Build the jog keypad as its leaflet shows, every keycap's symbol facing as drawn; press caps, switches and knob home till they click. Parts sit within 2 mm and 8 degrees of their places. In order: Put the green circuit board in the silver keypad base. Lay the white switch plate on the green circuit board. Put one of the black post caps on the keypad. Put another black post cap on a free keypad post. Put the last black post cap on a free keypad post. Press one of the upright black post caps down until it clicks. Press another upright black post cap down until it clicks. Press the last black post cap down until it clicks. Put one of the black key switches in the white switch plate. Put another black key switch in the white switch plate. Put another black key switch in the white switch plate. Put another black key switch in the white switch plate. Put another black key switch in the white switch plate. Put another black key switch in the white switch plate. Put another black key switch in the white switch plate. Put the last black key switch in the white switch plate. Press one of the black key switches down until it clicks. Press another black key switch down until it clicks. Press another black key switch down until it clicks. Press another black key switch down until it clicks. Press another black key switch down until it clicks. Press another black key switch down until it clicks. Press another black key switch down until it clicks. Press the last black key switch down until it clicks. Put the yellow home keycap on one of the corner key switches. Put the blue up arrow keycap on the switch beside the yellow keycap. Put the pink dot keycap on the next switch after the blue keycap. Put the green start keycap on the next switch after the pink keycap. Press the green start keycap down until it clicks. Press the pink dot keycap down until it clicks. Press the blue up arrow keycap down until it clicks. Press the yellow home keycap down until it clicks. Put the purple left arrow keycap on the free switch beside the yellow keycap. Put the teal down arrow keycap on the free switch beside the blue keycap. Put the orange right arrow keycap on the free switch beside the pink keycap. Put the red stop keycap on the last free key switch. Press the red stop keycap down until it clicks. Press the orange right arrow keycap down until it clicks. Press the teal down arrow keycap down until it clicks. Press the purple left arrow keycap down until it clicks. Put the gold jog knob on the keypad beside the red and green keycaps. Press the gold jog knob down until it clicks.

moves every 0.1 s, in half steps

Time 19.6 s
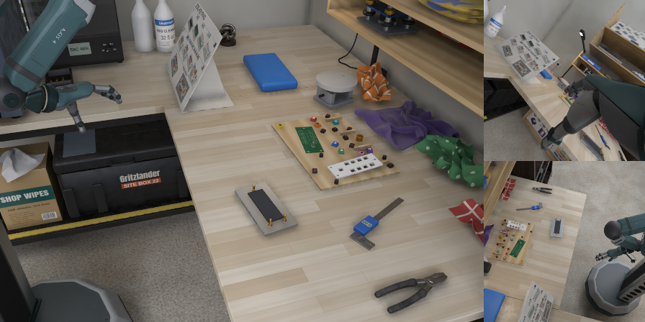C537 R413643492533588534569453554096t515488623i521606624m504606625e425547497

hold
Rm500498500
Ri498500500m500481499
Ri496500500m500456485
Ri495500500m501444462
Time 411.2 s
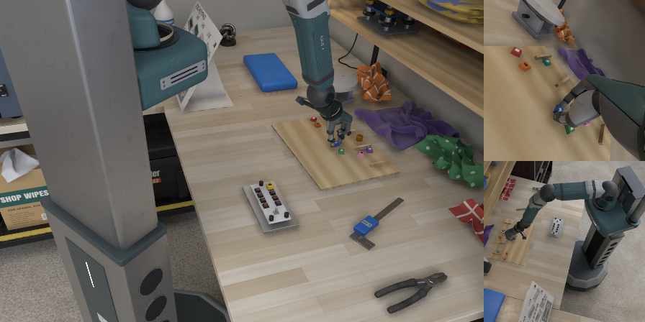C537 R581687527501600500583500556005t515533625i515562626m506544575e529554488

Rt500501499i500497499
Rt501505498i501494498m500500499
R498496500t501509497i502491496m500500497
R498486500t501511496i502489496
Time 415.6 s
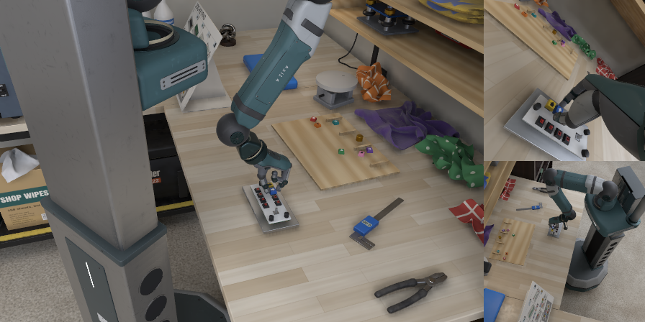C537 R527682463500600501597500524008t515531625i516563626m506545563e541552463

hold
Rt500498500m500498503
Rm500499504
R502492501m500499508
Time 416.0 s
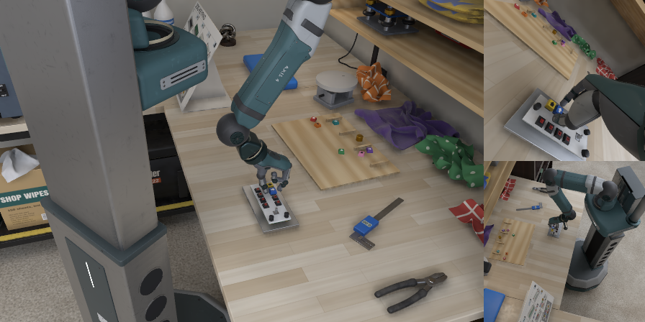C537 R527682463500600501597500524011t515529625i516565625m506544566e541552463

R502478501t500499500m500500504
R520470514506504499500
R549472531514512497500m500500502
R578482549522518497500
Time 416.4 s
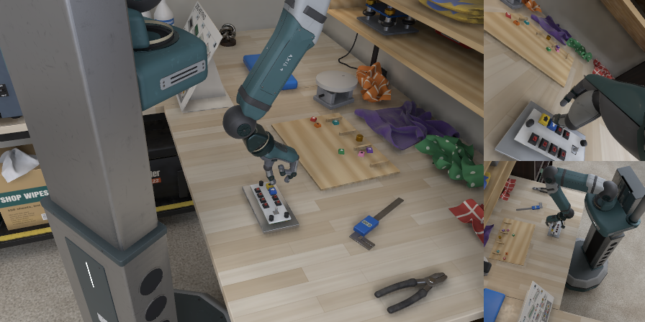C537 R534677468501600507598497519011t515528625i516565625m507544570e540546464

R595494559526522496500
R600500564530524497500m500500502
R603502565532524496500m500500502
R603502565532524496500m500500502
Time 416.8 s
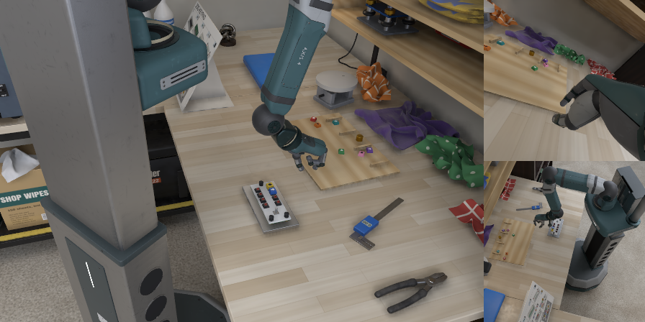C537 R554677481506596527600493501011t515528625i516565625m507543572e539542468

R602504563533524498500m500500502
R602504563533524498500
R600506564533524498500
R600506564534524498500
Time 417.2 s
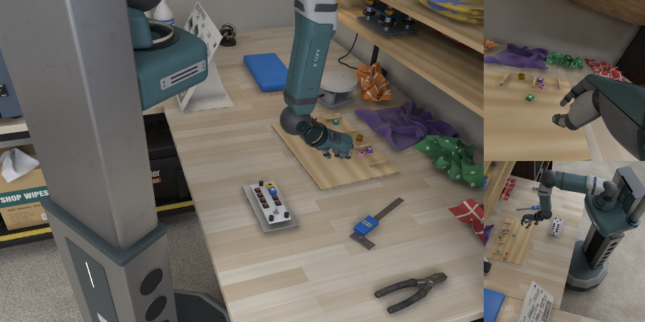C537 R575678495513587547598494483011t515528625i516565625m507543574e538546472

R602508563535524500500
R592514558531520501500
R575522545527516500500
R550522529518512500500
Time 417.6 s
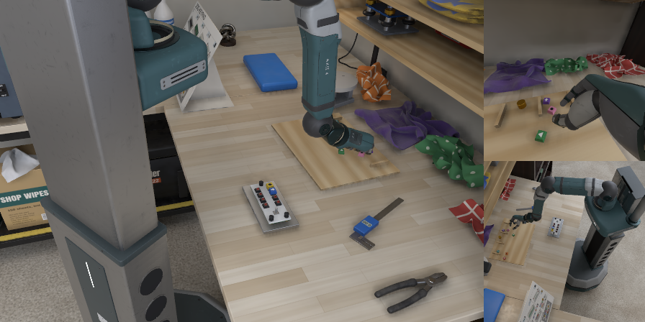C537 R593681507521576562595500469011t515528625i516565625m507543574e537556474

R523512511
hold
R499500496500500498500
hold
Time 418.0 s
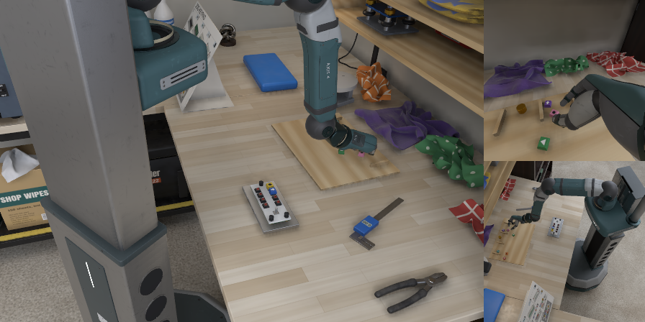C537 R595681508522574563595500468011t515528625i516565625m507543574e536559474

hold
R514514513500498500500t500497500i500503500
R523526527
R520532524500498500500
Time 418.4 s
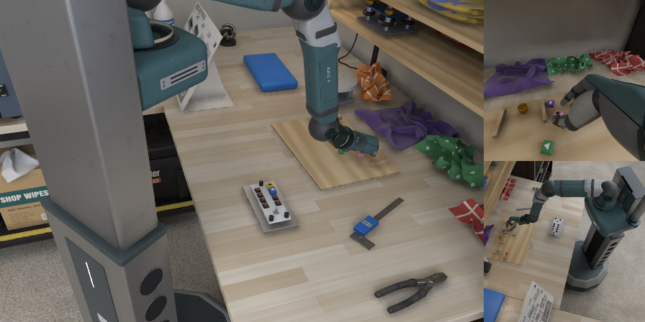C537 R598685512521574564595500469015t515526625i516568625m507543574e535563474

R509528510
R502518501
hold
hold
Rt499506500i499496500
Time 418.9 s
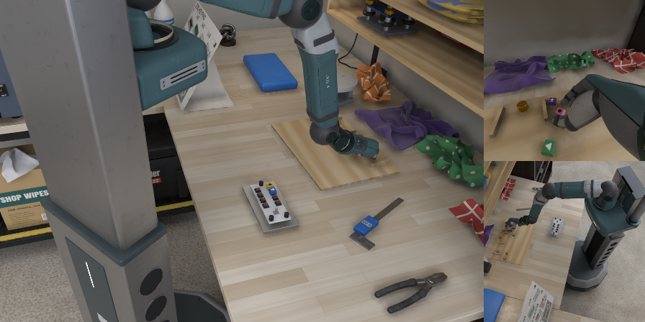C537 R598688512521574564595500469015t516525625i516568625m507543574e534567474

hold
Rt499506500
R500502498t499506499i500495500
Rt499505499
